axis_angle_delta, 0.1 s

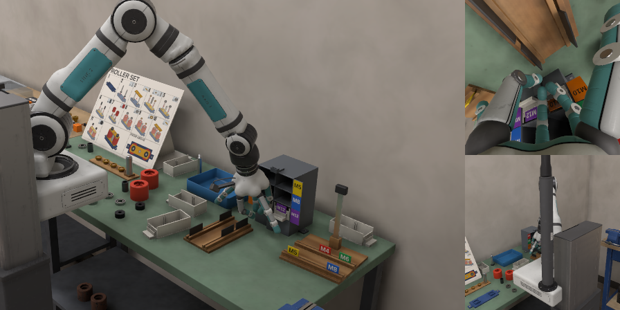R 511 -317 59, 30 0 -95, 95 -1 30, 11, tips 0 -14 146, 112 -36 129, 8 10 146, -8 11 146, -111 -36 131. Base. Camera -655 -1261 852, 69 61 -38, 68 -73 4

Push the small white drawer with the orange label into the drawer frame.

position: -1.0 0.1 0.4; rotation: 0.06 0.15 -0.99 0.5; gripper: 1.5; thumb: 0.0 0.0 0.0; index: 0.0 0.0 0.0; middle: 0.1 0.3 0.1; ring: -0.1 0.3 0.1; little: -0.2 -0.1 -0.1
base: 0.0 0.0 0.0
